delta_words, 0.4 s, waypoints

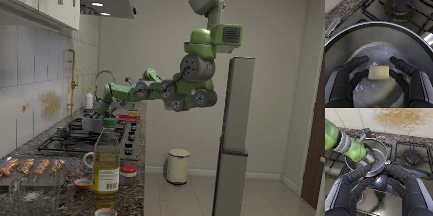R -245 241 1809, -67 71 -20, -28 1 96, 30, tips 19 -23 146, 18 23 147, -18 23 147, -18 -23 147. L -364 377 1732, -33 87 37, 76 1 65, 47, tips 18 32 146, 18 -31 146, -18 -31 147, -18 32 147. Base. Camera 441, 1 14 99, 100 -8 0

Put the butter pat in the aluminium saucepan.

R right 0 open 1t500500500i500500501m500500501r500499500 L left 1 down 3 open 18t500509500i500491500m500491500r500509500 B500500500
